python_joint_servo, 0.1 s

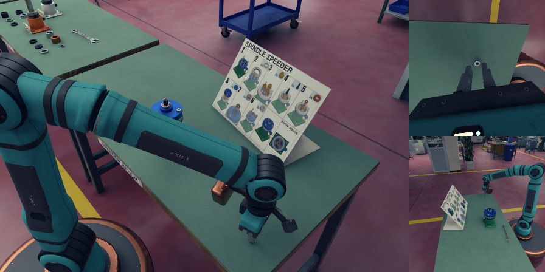R joints 42 1 114 0 66 -153, 485 -380 40, -1 1 -100, -93 -36 0, 22. Camera 118 -678 789, 43 61 -66, 82 -58 -1
arm.servo_j([0.730, 0.011, 1.991, 0.002, 1.144, -2.668])
arm.gripper.move(0.022)

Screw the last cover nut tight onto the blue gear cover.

arm.servo_j([0.728, 0.014, 2.005, -0.007, 1.120, -2.662])
arm.gripper.move(0.025)
